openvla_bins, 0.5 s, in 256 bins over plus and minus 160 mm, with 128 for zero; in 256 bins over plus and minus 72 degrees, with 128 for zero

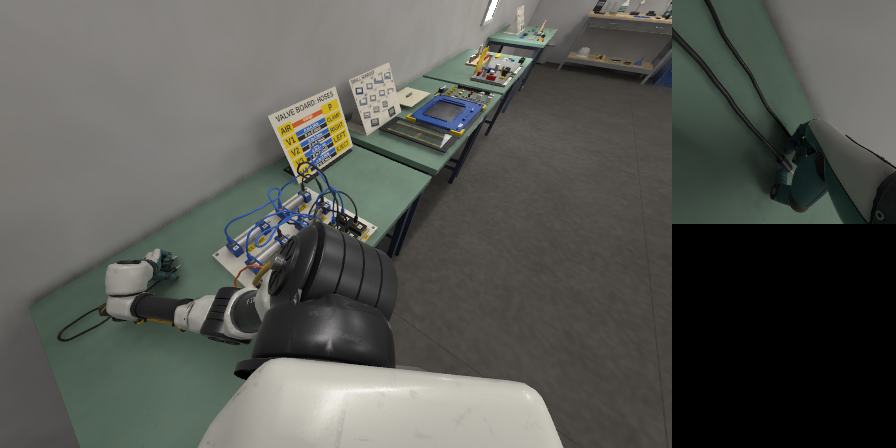R -540 159 757, 24 35 91, -81 -45 39, 12, tips 17 27 106, 17 66 107, 6 43 74, -10 40 66, -21 39 60. Base. Head -85 49. Camera 680, 0 -66 -76

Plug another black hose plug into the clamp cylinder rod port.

128 131 130 128 128 128 12 129 132 128 129 123 128 128 128 128 128 128 128 128 128 128 128 128 128 128 128
